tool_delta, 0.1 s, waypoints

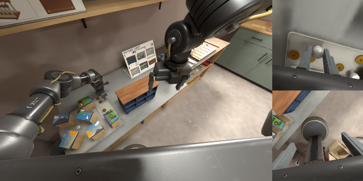R 120 317 246, 0 100 0, 100 0 8, 110. L -297 744 463, 0 100 0, 66 0 -75, 26. Base. Camera 795, 0 81 59, 100 0 0

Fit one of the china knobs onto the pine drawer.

R499499500500500500500 L496530444500500500474 B500500500
